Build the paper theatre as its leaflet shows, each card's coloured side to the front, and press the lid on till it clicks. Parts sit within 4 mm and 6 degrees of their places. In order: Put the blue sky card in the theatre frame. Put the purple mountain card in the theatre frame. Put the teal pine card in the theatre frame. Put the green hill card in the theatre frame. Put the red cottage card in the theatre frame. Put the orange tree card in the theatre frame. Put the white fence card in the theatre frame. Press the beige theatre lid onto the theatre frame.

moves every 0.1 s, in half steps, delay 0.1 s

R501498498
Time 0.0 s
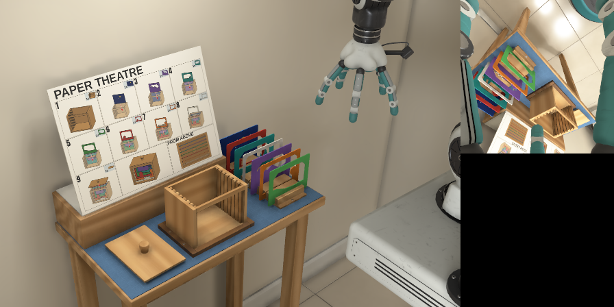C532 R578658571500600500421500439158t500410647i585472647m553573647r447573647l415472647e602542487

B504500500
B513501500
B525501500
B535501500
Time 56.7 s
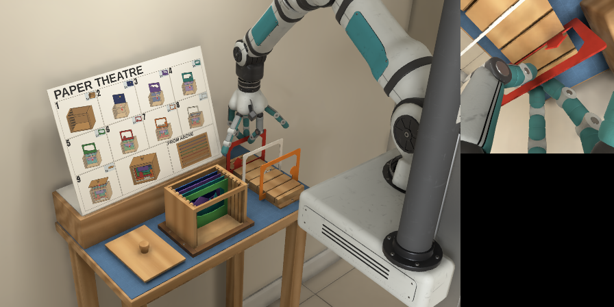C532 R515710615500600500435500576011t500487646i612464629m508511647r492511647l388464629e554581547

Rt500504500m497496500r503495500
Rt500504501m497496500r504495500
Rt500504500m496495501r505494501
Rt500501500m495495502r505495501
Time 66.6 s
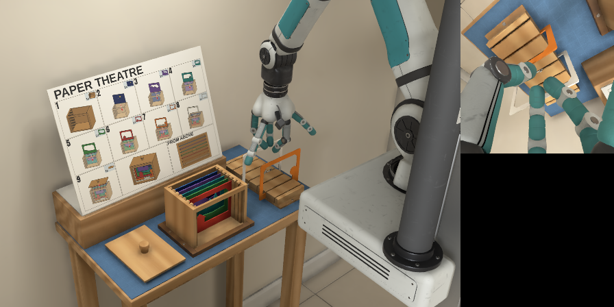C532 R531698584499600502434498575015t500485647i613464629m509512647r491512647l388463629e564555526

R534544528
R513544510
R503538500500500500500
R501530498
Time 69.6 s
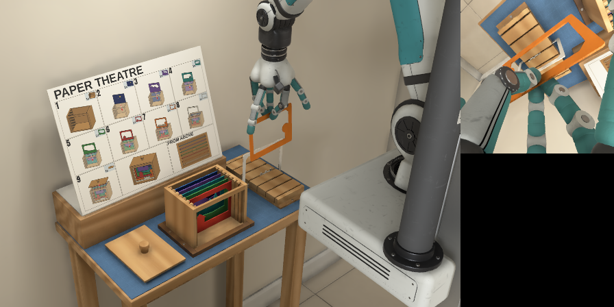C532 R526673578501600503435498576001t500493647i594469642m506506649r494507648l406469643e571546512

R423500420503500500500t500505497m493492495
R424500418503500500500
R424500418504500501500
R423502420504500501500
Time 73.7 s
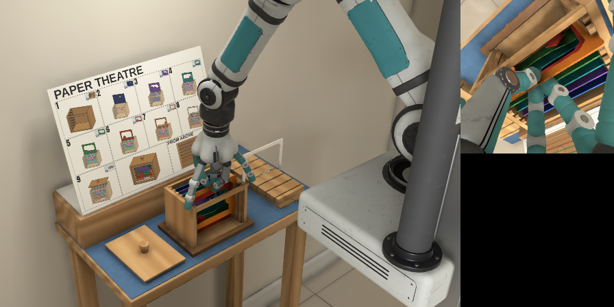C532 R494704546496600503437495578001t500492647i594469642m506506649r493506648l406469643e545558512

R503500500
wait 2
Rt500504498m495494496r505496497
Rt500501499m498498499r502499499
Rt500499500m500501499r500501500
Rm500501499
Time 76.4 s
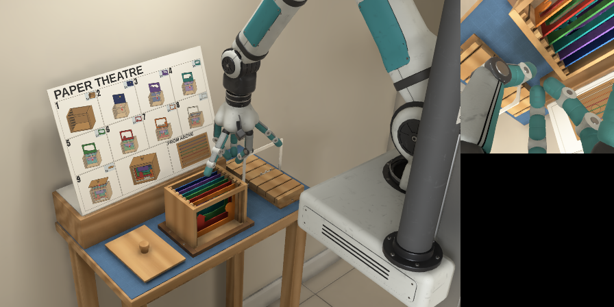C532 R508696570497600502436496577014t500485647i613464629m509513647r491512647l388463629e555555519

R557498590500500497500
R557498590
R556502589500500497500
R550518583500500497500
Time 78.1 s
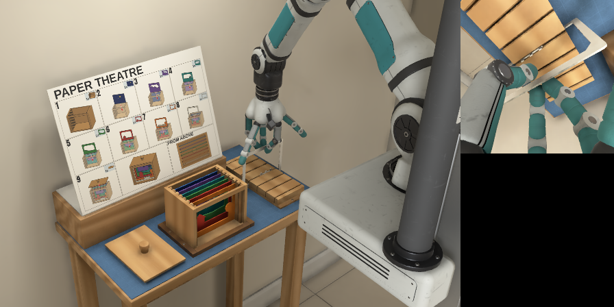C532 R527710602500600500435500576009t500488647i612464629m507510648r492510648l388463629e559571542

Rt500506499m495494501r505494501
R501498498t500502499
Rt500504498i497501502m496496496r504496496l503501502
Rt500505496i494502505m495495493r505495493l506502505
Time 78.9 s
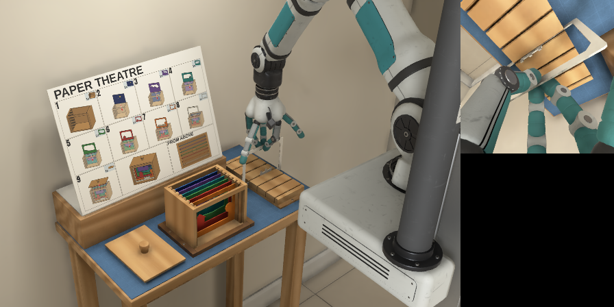C532 R526708602500600500435500576001t500493646i606466635m506507648r494507648l395466635e559571542

R503464500i494502504l506502504
R501442498i493502504l506502504
R501420498l505502503
R501402498i495501503l505502503
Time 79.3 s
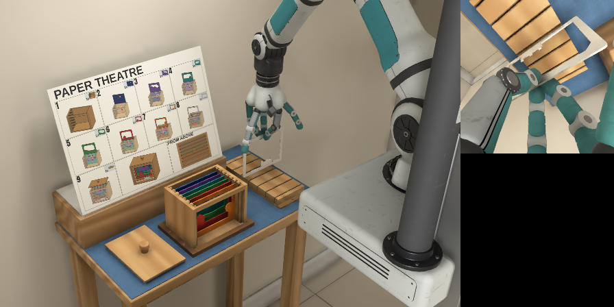C532 R526698602500600500435500576001t500494647i598468640m506507648r494508648l402468640e561566538

R501396496
R491402478501500498500
R479418454
R464448428503500500500
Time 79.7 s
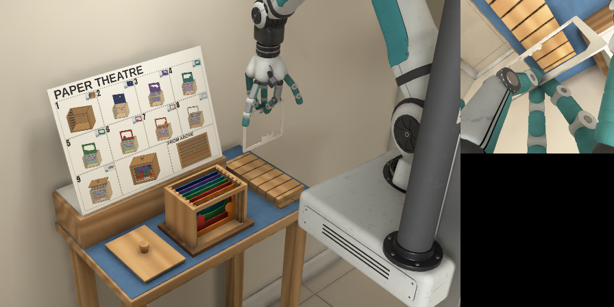C532 R525678599500600501435499576001t500494647i594469642m506507648r494508648l405469642e566556528

R456474412503500500500
R451492406503500500500
R451498406503500500500
R454500405503500500500
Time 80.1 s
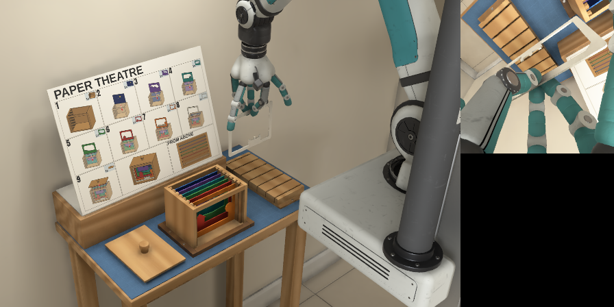C532 R515673581501600504435498576001t500494647i594469642m506507648r494508648l405469642e566549516

R455500404503500500500
R453500402503500500500i499501501r507493495l501500501
R452500404503500500500
R454502408503500500500
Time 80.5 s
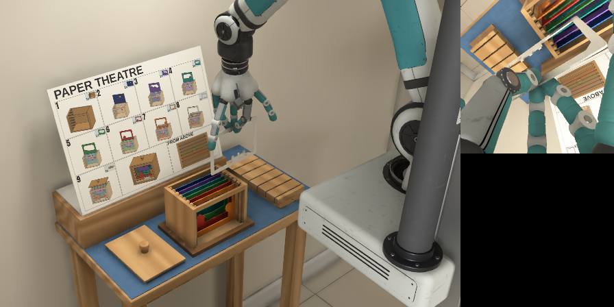C532 R504673560502600507435496576001t500494647i594469643m506507648r494508648l406469643e564546506

R458504413503500500500
R467508430
R480510453
R492506477
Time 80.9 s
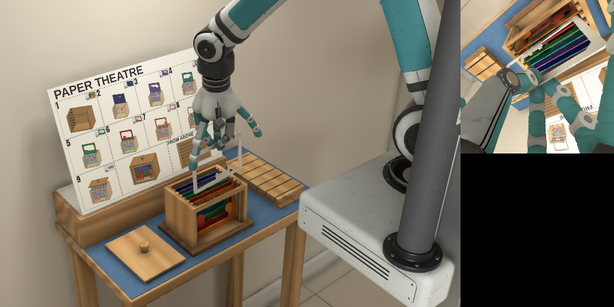C532 R496675544502600509435495576001t500494647i593470643m507507648r494508648l406469643e561545499

hold
hold
hold
R503508502498502499500
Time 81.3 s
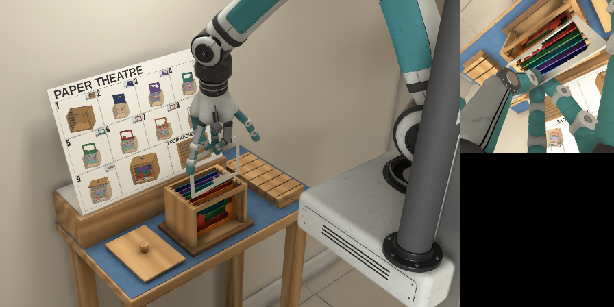C532 R495675542502600508435495576001t500494647i593470643m507507648r494508648l406469643e560545499

R505518504495504496500
R505520504t500504497m494495496r507493494
R502518501
R500514497
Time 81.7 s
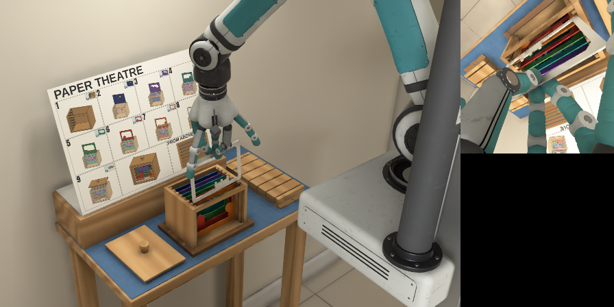C532 R495679543504600506436498577001t500494646i593470643m506507648r494507648l406469643e558547501

R500512497t500505498m494493496r505494496
R503514500
R506516502498500503500
R509520504496500505500
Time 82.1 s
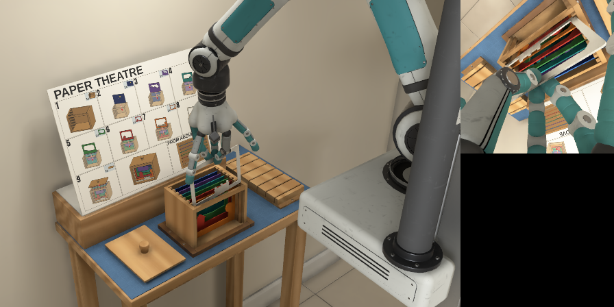C532 R495682542504600506436498577001t500493647i593470643m506507649r494508648l406469643e556548502

R511524506495500506500
R509536504495500506500
R509548504496500505500
R506554502
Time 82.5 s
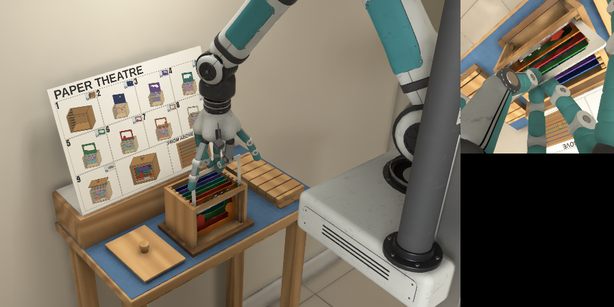C532 R496689543500600503436498577001t500493647i593470643m506507649r494508648l406469643e554550505

R503554500
R501546498
R503536500
R503524500
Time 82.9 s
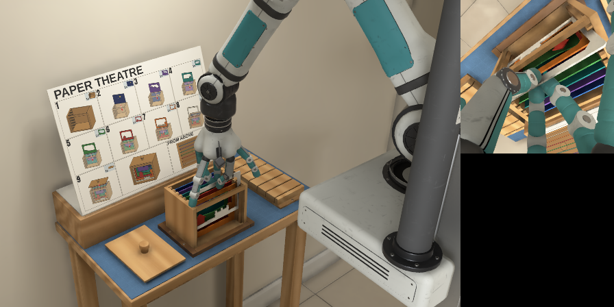C532 R496700543500600502436498577001t500493647i593470643m506507649r494508648l406469643e548555509

R503516500
R504508498
hold
hold
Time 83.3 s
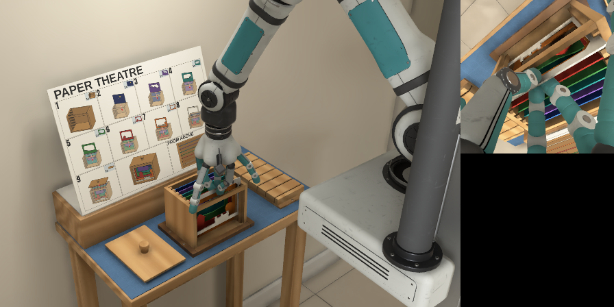C532 R496704543499600502436498577001t500493647i593470643m506507649r494508648l406469643e545557511

hold
Rt500503499m497497498r503497498
Rt500500499m500499500r500499500
Rt500499500m500501500r500501500
Rm501501499r500501499
Rt500499500r500501499
Rm501501499r499501499
Rt500495500i501500499m502504500r497503500l499500499
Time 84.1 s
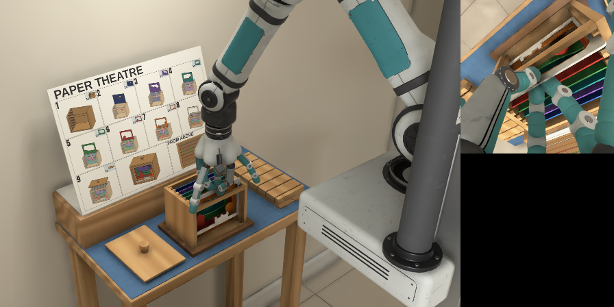C532 R496704543499600502436498577005t500492647i593470643m508509648r493509648l406469643e545557511

Rt500492499i510497494m503505499r497505499l490497494
Rt500490499i513496492m504507499r496507499l487496492
Rt500489500i513495491m505508499r495508499l487496491
Rt500489501i510496492m506509500r494509500l491497493
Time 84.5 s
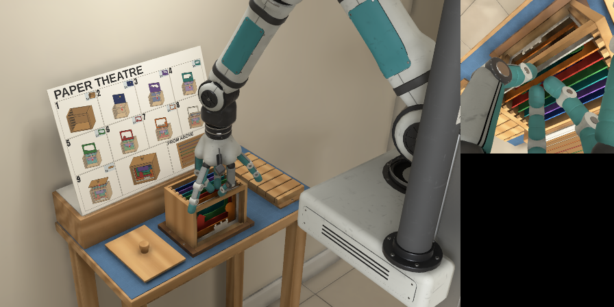C532 R496704543499600502436498577016t500484646i601468639m510513647r490513647l398467639e545557511

Rt500489500i507497494m506509500r493510500
Ri505498495r495507500l494498494
Rm503504500l496499496
Ri501500499r499501500l497499497
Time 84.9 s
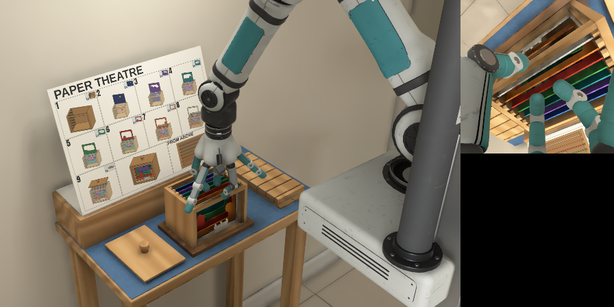C532 R496704543499600502436498577041t500471646i612464630m516522647r483523646l390464632e546557511

Ri504499496l496499496
Ri504499496l496499496
hold
R503486500500502500500i504499496
R500468500500506500500i504499496
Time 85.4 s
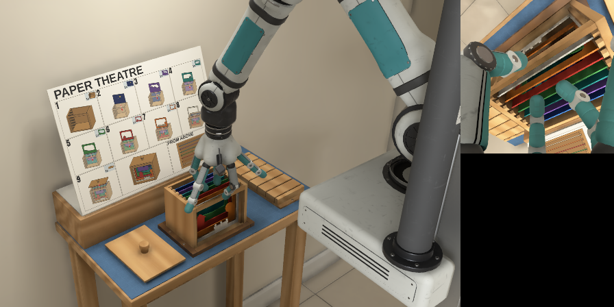C532 R496704543499600502436498577044t500470646i610464632m518524647r482524646l390464632e545557511

R486456492499514502500
R458458479499526502500
R437470468500534500500
R426484465498536499500
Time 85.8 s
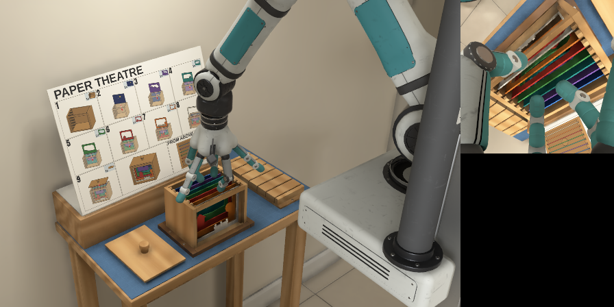C532 R492696541499600502445498584044t500470646i611464631m518524647r482524646l390465632e548554507

R424494465497536500500
R424498465499536502500
R425498464499536502500
R423498462499536502500
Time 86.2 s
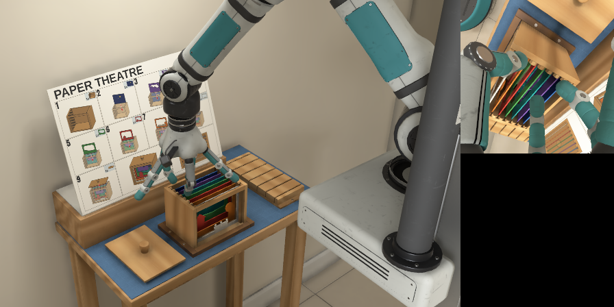C532 R475695534500600502470499595044t500470646i611464631m518524647r482524646l390465632e540558504

R425508464499536502500
R430522467499536502500
R445544474499532502500
R468568483499522502500
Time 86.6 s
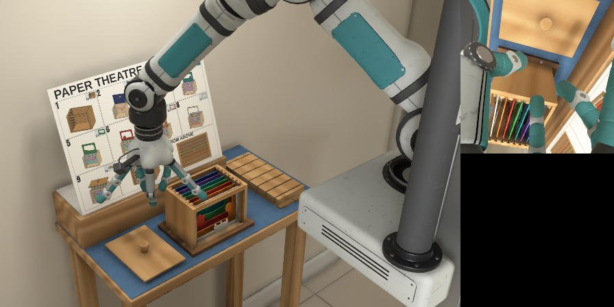C532 R459697526501600501496499600044t500470646i611464631m518524647r482524646l390465632e531565501

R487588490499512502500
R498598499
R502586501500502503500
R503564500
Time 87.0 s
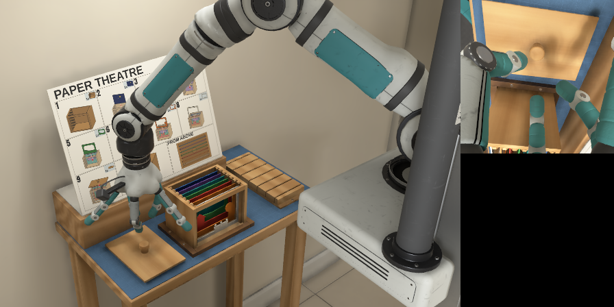C532 R454715524501600500508500600044t500470646i611464631m518524647r482524646l390465632e521578503

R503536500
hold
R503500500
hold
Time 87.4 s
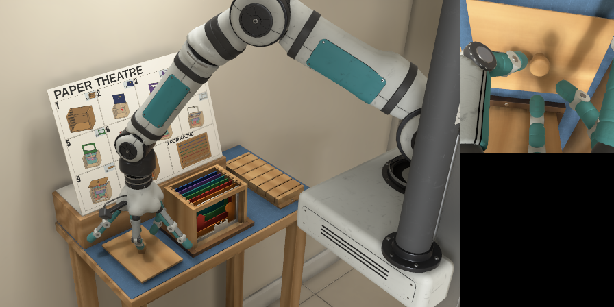C532 R454724524500600500508500600044t500470646i611464631m518524647r482524646l390465632e517584504

hold
R485498494
R467498490
R460498487500498500500
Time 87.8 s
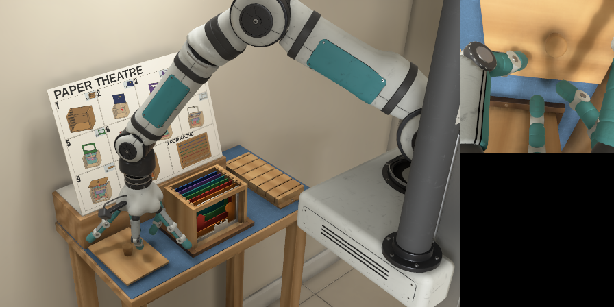C532 R453724523500600500508500600044t500470646i611464631m518524647r482524646l390465632e517584504

R462496487
R479496492
R494496498
hold
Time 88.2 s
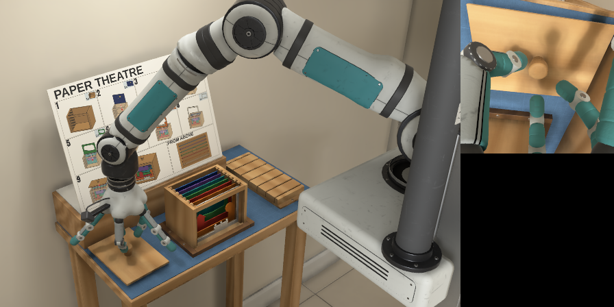C532 R445724521500600500507500600044t500470646i611464631m518524647r482524646l390465632e514588502

hold
R503520500t500503500i502499498m497497500r502498500l497499497
R501540498t500504500m497496500r503497500
R501540498t500504500m497495499r503497500
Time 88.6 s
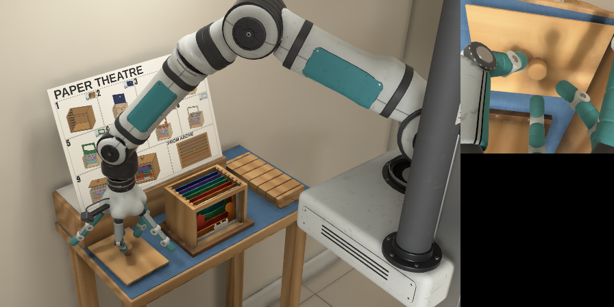C532 R445726521500600500507500600043t500471646i611464631m517524647r482524646l390465632e514590502

R503522500t500504500m497495499r503496500
R503508500t500504500m497496500r503496500
Rt500504500m497497500r503496500
Rt500504500m497497500r503496500
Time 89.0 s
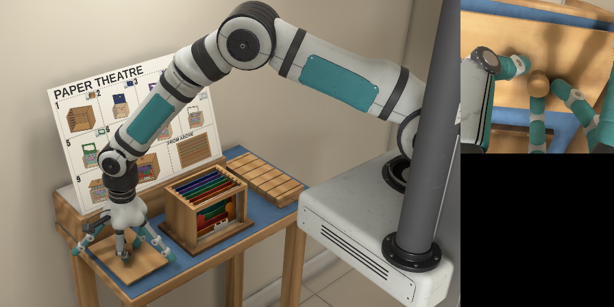C532 R445732521500600500507500600032t500476646i611464631m514518646r486520647l390464631e512594503

Rt500504500m497496500r503496500
Rt500504500m497496500r503496500
Rt500504500m497496500r503496500
Rt500504501m500500499r503495500
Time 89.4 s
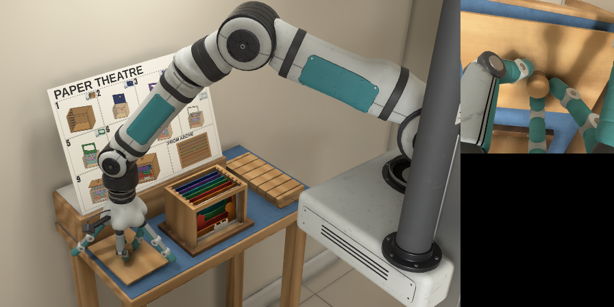C532 R445732521500600500507500600022t500481646i611464631m511515647r489516647l389464631e512594503

Rt500502499m498497498r502497498l498499498
Rt500508495i499500500m495493495r505493495l500499500
R503498500t500513491i496501503m491488493r507490492l503501502
R503494500t500515490i494502505m491488492r508489492l506502505
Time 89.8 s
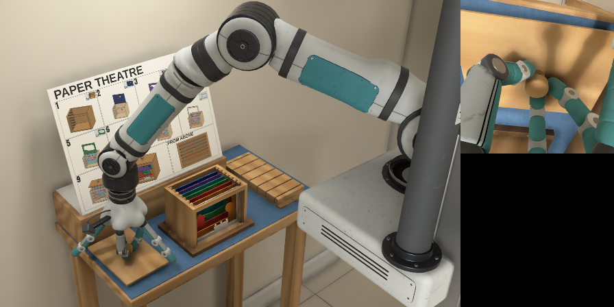C532 R445732521500600500507500600017t500483646i610464632m510513646r491513646l390464632e512594503

R506480499t500514492i495502504m492489493l506502505
R507460498i497501503l506502505
R511434496i498501501l506502505
R515410494i499500500l506502504
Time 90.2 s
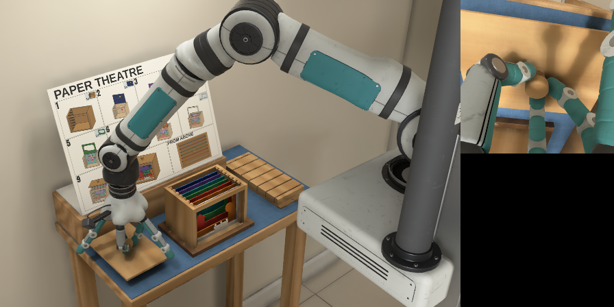C532 R445727521500600500507500600015t500484645i601467639m509512646r491512646l397466637e513591502

R518394493i498501501l503501502
R518394493i495502503
R515408494498494499500i494502504
R512426497498486499500
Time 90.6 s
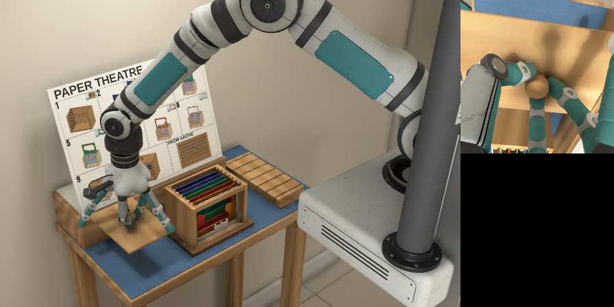C532 R448706519499600500507500600015t500484645i597468641m509512646r491512646l403469642e521576500

R516442502500476500500
R522454507501466498500
R530464517501462498500
R536474525500462500500
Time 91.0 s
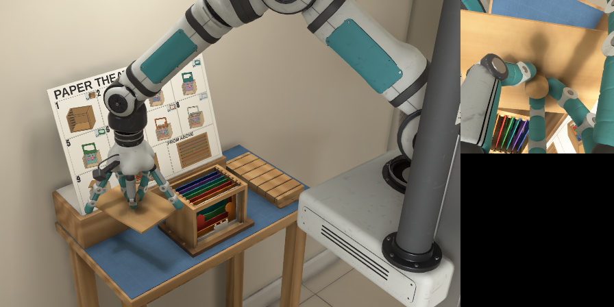C532 R452695520500600500486500599015t500484645i594470644m509512646r491512646l404469642e528567499

R541484528500464500500
R541490528500464500500
R540494530500462500500
R540496533500462500500
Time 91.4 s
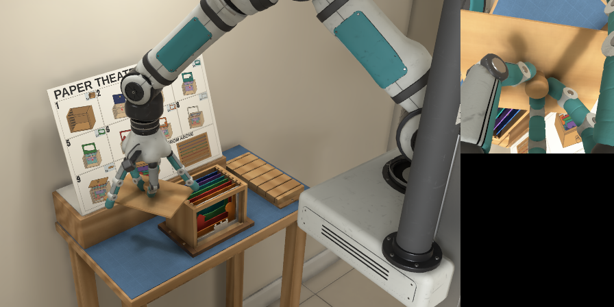C532 R460692526499600500460500592015t500484645i594470644m509512646r491512646l404469642e533563501

R540498533500462500500
R542498531501462498500
R542496531501464498500
R540496530500464500500
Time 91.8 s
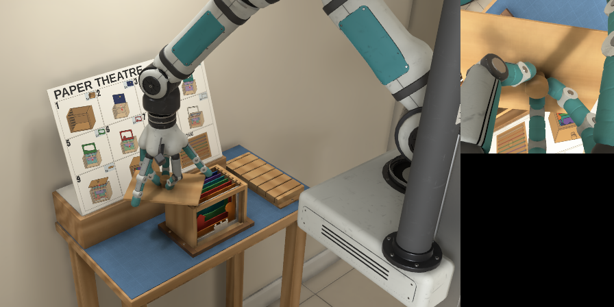C532 R468692533500600500436500576015t500484645i594470644m509512646r491512646l404469642e537560503

R542498531498462499500
R542498531500462500500
R542498531500462500500
R542496531500462500500
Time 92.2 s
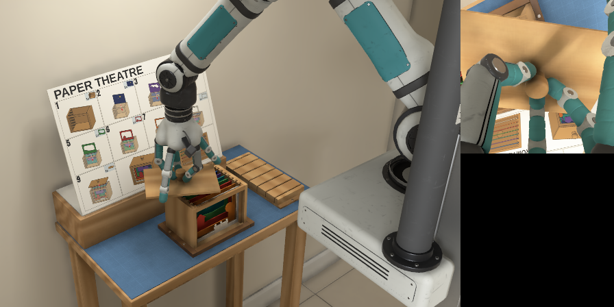C532 R476692540500600500417500556015t500484645i594470644m509512646r491512646l404469642e541558506

R542498531501464498500
R539500532501464498500
R540504530500462500500
R538510529500464500500
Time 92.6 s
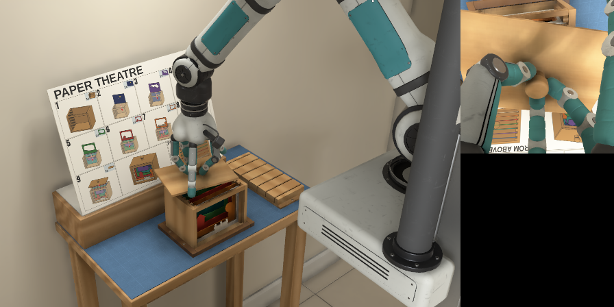C532 R484692547500600500405500531015t500484645i594470644m509512646r491512646l404469642e545557509

R529518522500470500500
R519524512500478500500
R509516504500488500500
R504504501
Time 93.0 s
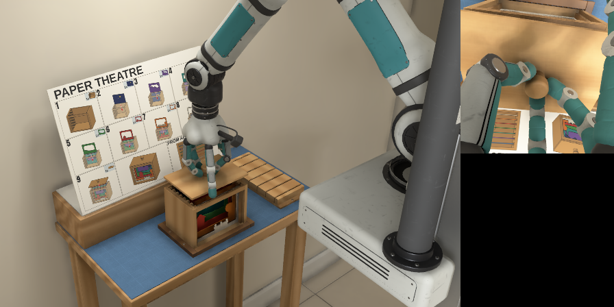C532 R489697551500600499401500511015t500484645i594470644m509512646r491512646l404469642e546557513

R503498500
R503498500502500501500
hold
Rt500514492m494489494r508491494
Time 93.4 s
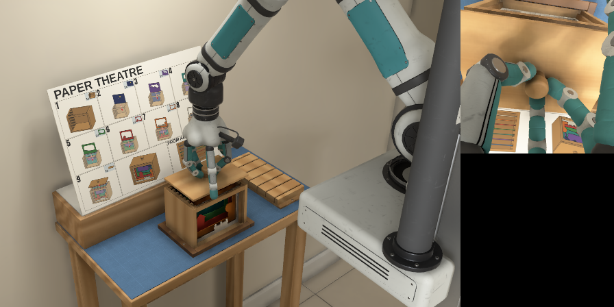C532 R489697551500600500401500510015t500484645i594470644m509512646r491512646l404469642e545558513

R503498500498500499500
R503506500493498500500
R501514498489498502500
R500514500
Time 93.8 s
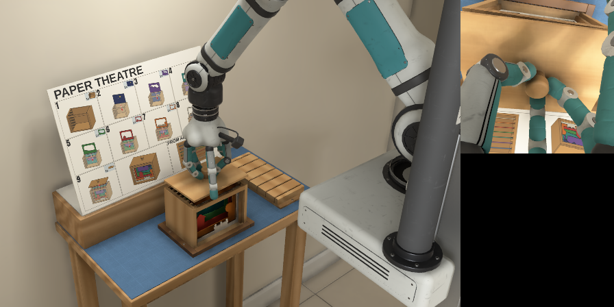C532 R489698551500600497400501509015t500484645i594470644m509512646r491513646l404469642e545559514

R502510501497500500500
R505506504
R505502506
R504500505502500501500
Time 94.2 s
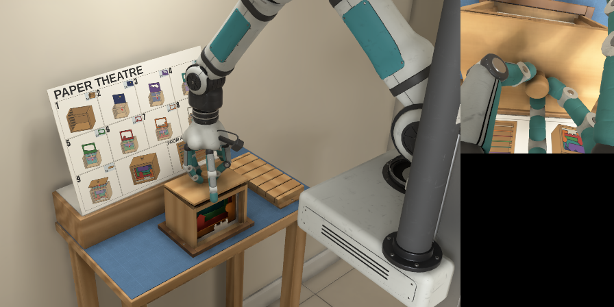C532 R489701551500600494400501509015t500484645i594470644m509512646r491513646l404469642e543561516

R503500500504500501500
R501502496507500500500
R501502496508500503500
R502506497
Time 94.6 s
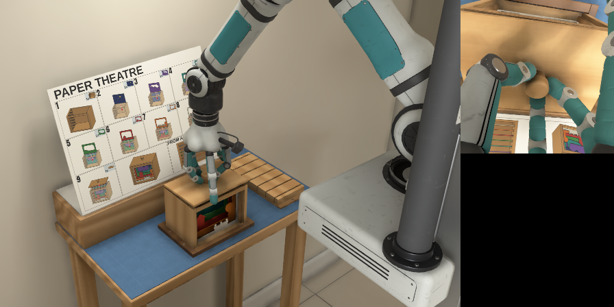C532 R489702551500600498400500509015t500484645i594470644m509512646r491512646l403469642e543561515

R504510498503500500500
R504512498
R504512498
R504516498
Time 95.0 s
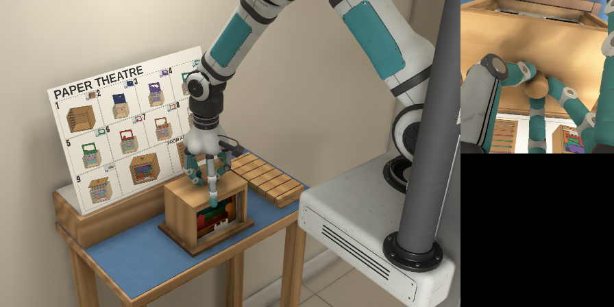C532 R489703551499600500400499509015t500484645i594470644m509512646r491512646l403469642e543561515

R504516498
R504518498m492489493r508490493
R504516498
R504510498
